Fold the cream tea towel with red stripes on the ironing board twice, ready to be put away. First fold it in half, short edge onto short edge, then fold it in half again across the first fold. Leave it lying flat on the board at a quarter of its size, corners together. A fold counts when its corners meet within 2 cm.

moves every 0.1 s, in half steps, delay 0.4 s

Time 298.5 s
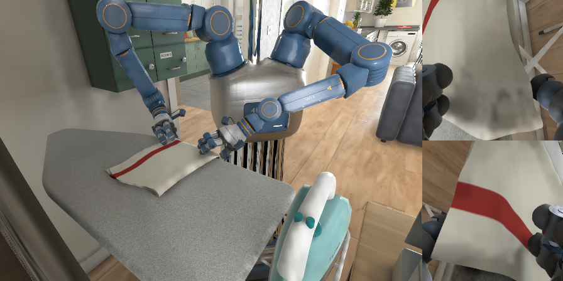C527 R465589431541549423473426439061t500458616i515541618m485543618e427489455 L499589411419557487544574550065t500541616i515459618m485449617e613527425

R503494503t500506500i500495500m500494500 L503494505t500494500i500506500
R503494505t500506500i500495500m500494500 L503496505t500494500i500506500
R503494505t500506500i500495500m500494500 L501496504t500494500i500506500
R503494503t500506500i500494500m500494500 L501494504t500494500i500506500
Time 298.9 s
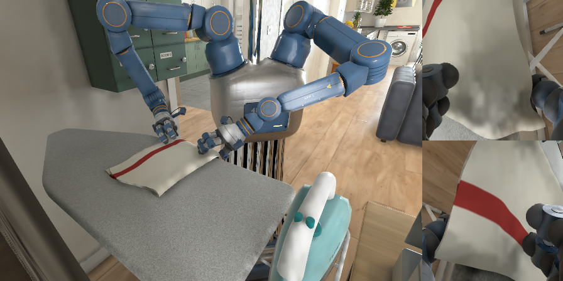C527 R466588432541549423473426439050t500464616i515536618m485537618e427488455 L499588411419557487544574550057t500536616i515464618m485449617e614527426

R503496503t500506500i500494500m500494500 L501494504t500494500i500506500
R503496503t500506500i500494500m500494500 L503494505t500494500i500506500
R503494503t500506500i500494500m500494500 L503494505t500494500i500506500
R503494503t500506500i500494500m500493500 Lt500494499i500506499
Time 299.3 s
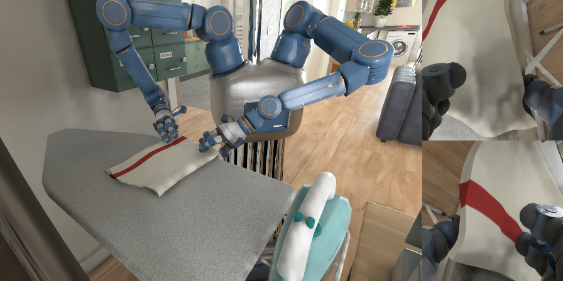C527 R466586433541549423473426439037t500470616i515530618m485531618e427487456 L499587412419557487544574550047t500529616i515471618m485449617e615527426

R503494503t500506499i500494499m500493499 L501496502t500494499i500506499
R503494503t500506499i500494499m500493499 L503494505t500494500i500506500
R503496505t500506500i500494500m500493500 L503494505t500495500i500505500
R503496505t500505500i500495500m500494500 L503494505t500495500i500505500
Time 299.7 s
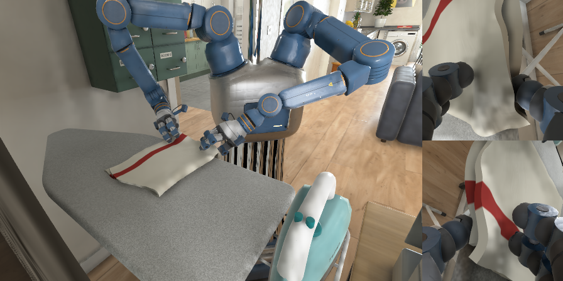C527 R467585434541549423473426439025t500477616i515524618m485524618e427486456 L500586413419557487544574550037t500523616i515477618m485449617e615527426

R503494503t500505500i500495500m500494501 Lt500495500i500506501
R503496503t500505500i500493502m500492502 L501496502t500495500i500507503
Rt500505500i500493503m500492501 Lt500495500i500508501
Rt500505500i500492501m500492499 Lt500494500i500508499
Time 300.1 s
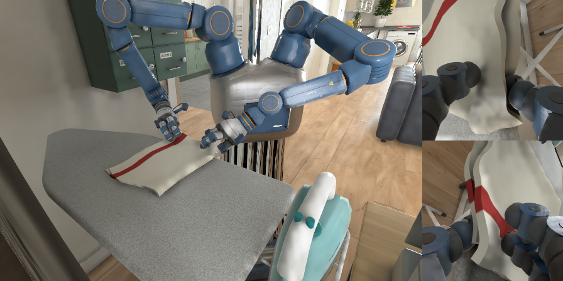C527 R467584434541549423473426439011t500484616i515518618m485517618e427485456 L500585413419557487544574550028t500517616i515483618m485449617e616527426

R499498502t500506499i500492498m500493497 L499500504t500494500i500508497
R498498506t500507499 L498500508t500494499
R495498511t500502498m500497499 L495498511t500495499
R491498518t500506496i500496498m501496498 L491496516t500496498i499502499m500502500
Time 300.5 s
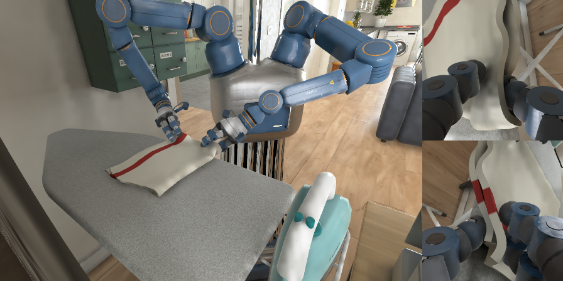C527 R468584435541549423473426439002t500488617i515513621m484512621e427485456 L500584414419557487544574550020t500511616i515487621m485449617e617527426

R487498523t500511493i500491496m501490496 L487496523t500491494i499507497m500507500
R486496527t500517489i500488493m501486493 L486498527t500486490i499512494m500511500
R485496529t500518488i500486493m500486493 L485498529t500484488i499514492m500512499
R486496527m500486492 L486496527t500485489i499515492m500510499
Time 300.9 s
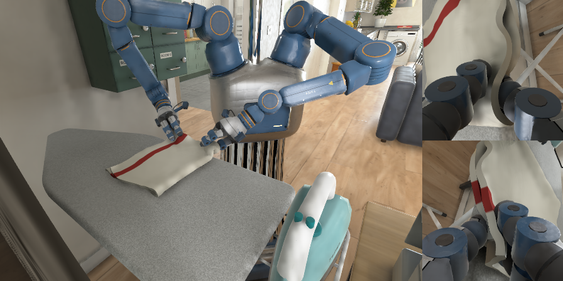C527 R467583436541549423473426439000t500489618i516510620m484511621e427485458 L499584415419557487544574550015t500508617i516490620m485449617e616529427

R487498525 L487496525t500486490e491512502
R490498522 L490496522m500504500
R491498516 L493498517t500488492i496516491
R495498511 L495498511t500489492m500502500
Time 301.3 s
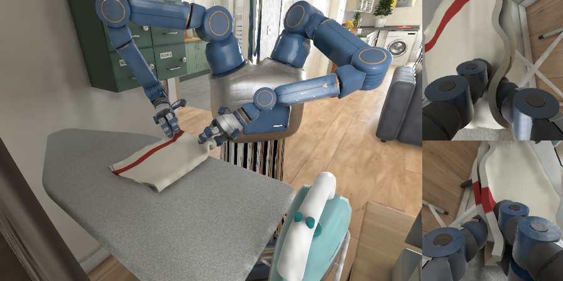C527 R464583442541549423473426439000t500490617i516509620m484509620e426484461 L496584421419557487544574550006t500504615i518491620m485459617e615534429

hold
R499500502 L499500502m500502500
hold
hold
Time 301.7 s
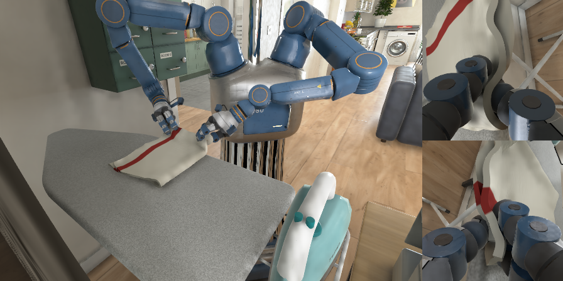C527 R462582446541549423473426439000t500490617i516509620m484509620e425484463 L494583425419557487544574550001t500501614i520491620m485464617e614536429

R499482496507500496500 L498482499505500497500
R497464489515500492500 L493462496508498494500
R492450483522500488500 L487450486510496493500
R485442479527500485500 L485446479515494490500
R479438471530500483500 L479440471516494488500
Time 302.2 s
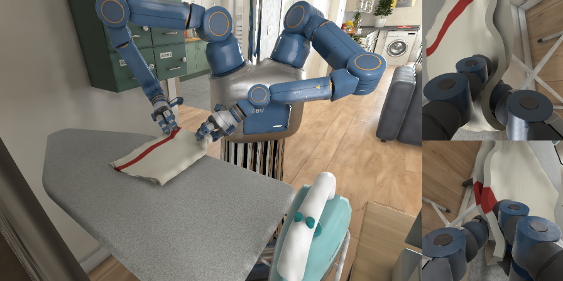C527 R462582446541549423473426438000t500490617i517509620m484509620e426482463 L494583426419557487544574551000t500501614i520491620m485465617e613534428

R475440462530500482500 L475440464516494488500
R472448453529500479500 L469446456517494490500i495516491
R468456443529500479500i498487493 L465454446517494490500
R468470437531502480500 L463466442517492490500
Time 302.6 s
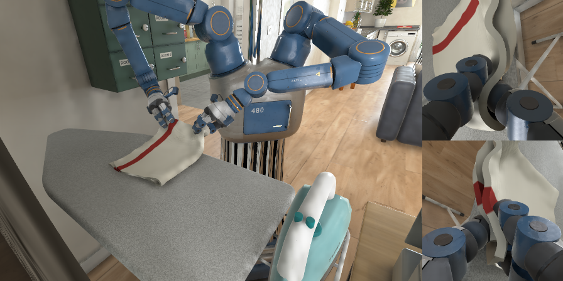C527 R459571442546558433466441426000t500490617i517509620m484509620e435462458 L491572422423563491547565559000t500501614i521491620m485466617e607519421

R471484434531502480500 L463480440517492490500
R476502431529502479500 L467498441519494491500
R478516431529504479500 L470510444519494491500
R481528434529504479500 L475522447519492491500
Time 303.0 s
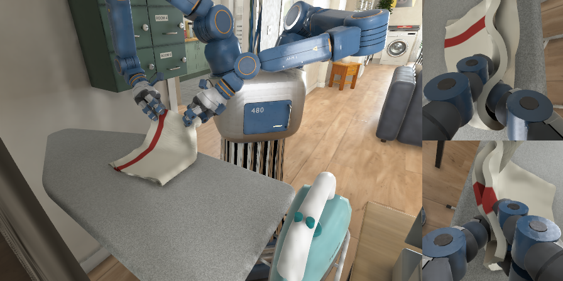C527 R453560431555564447460465416000t500490617i517508620m484509620e445451453 L484561411429570495549554569000t500500614i521492619m485466617e596502418

R486538438529504479500 L479530450517492492500
R493544446529504479500m501487493 L483536456517492492500
R494546455528504481500 L488536463519492493500
R496544463526504482500 L492534471519492493500
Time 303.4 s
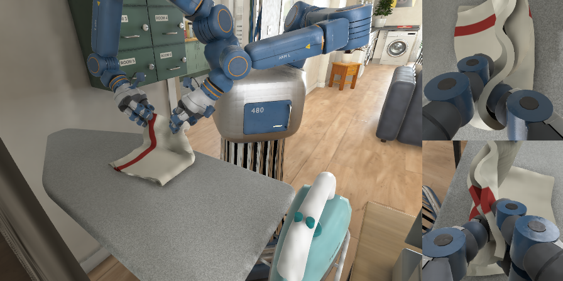C527 R448561416564566461455491411000t500490617i518507619m484509620e447458442 L477561398434575502548540578000t500500614i521493619m485466617e585506418

R497540472523504484500 L494530477514494494500
R498524485513502489500 L497518489507496496500
hold
R501500502
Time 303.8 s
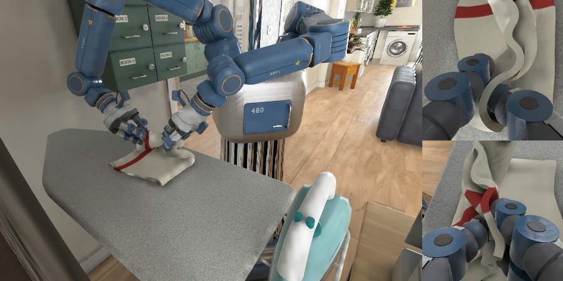C527 R446571405573563474454517413000t500490617i518507619m484508620e447474432 L474569389438578510545525586000t500500613i522493619m485466617e574513420

hold
L500500500
hold
hold
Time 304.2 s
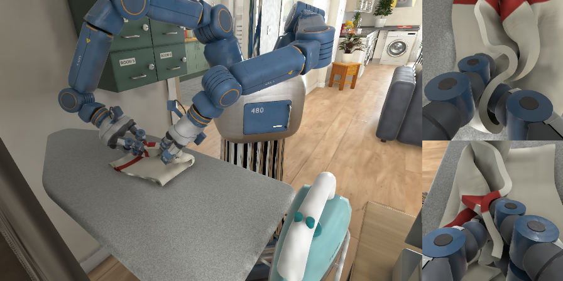C527 R446575402577560478455528415000t500490617i518507619m484508620e447480430 L474572387440579513544519588000t500500613i522493619m485466617e571514421

R499498502
hold
hold
hold
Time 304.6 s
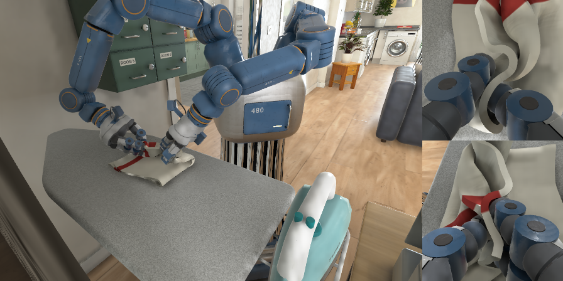C527 R446576402577560478454527415000t500490617i518507619m484508620e447480430 L474572387440579512544520588000t500500613i522493619m485466617e571514421

R499510502 L500502500
R499520502 L498506499
R498520499 L498508499
R496514499 L498506499
R491508504 L496504499
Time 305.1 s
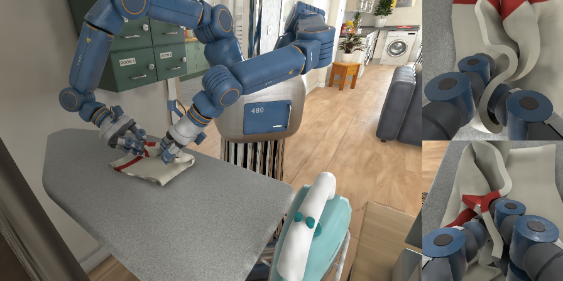C527 R446576402577560478454527415000t500490617i518507619m484508620e446481430 L474572387440579512543520588000t500500613i522493619m485466617e571515421

R484502506 L492502500
R479500507 L489502501
R477500508 L487502501
R477500508502500501500 L490502499
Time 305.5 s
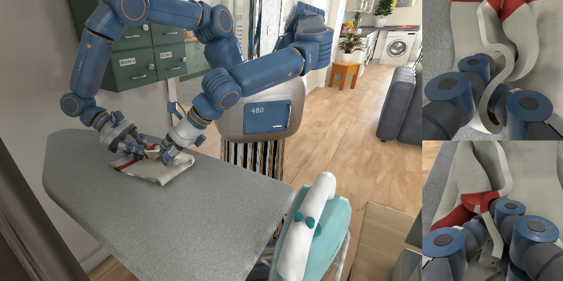C527 R445580402577560478454527415000t500490617i518507619m484508620e445484430 L473574386440579512543520588000t500500613i522493619m485466617e569516421

R477498508 L489502501
R477498508 L487502501
R477500508 L487502502
R482498505 L491500504
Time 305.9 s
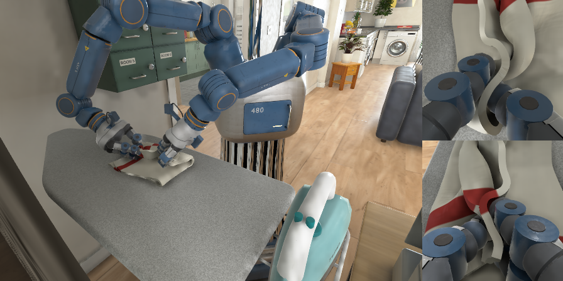C527 R441580403577560478454527415000t500490617i518507619m484508620e444486431 L471574386440579512544520588000t500500613i522493619m485466617e566516422

R489492503 L493500502
R494484500 L496500499
R496480499
R498486499 L498498501
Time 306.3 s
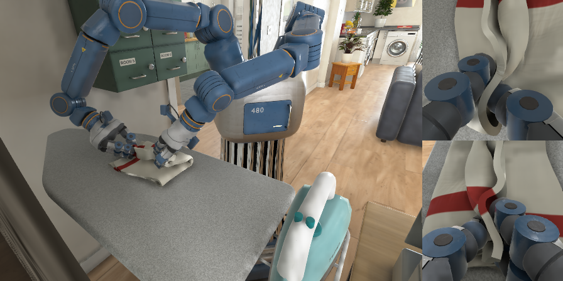C527 R436580405577560478454528416000t500490617i518507619m484508620e442488432 L468575387440579512544520588000t500500613i522493619m485466617e563516423

hold
hold
hold
R516500496 L507498498
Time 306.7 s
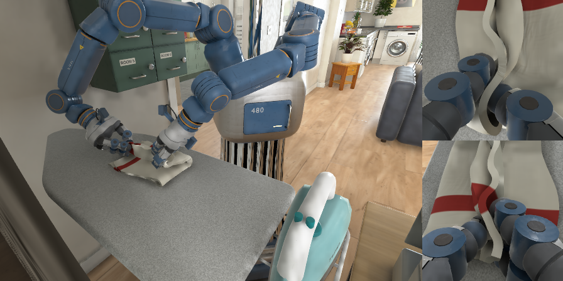C527 R434577405577560478454528415000t500490617i518507619m484508620e442486433 L468575386440579512543520588000t500500613i522493619m485466617e562516424

R531502492 L512498495e511506497
R543504489 L514498494e513508498
R544508490 L515498492
R534512491 L510496494
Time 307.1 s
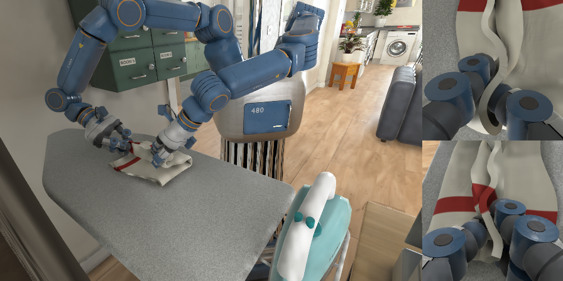C527 R435576404577560478454528416000t500490617i518507619m484508620e443486432 L468575386440579512543520588000t500500613i522493619m485466617e562516424

R519514493 L507498496
R509512498
R501508502 L500500500
R493506504 L497500503
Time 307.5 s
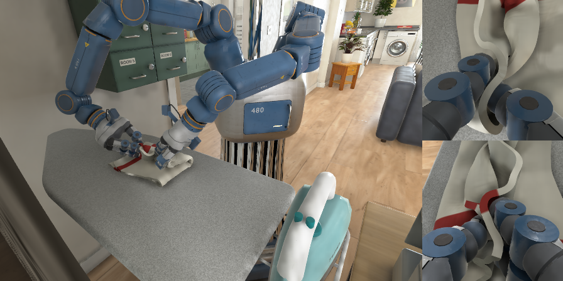C527 R444578402577560478454528415000t500490617i518507619m484508620e446483430 L471574385439579512543520588000t500500613i522493619m485466617e565517423

R486502506 L495500505
R483500508e489506509 L493500504
R483500508e484506514 L493500504
R481500507e491506508 L495500505
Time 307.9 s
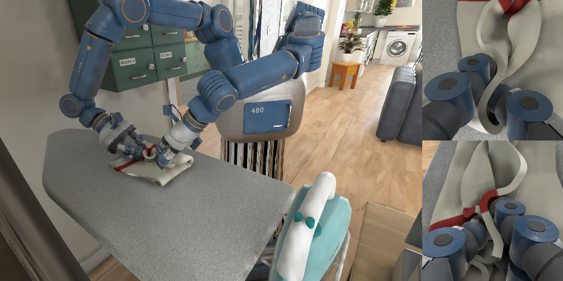C527 R444580402577560478454528415000t500490617i518507619m484508620e446485429 L471574385440579512543520588000t500500613i522493619m485466617e565517423

R484500506 L495502505
R491500504
hold
hold
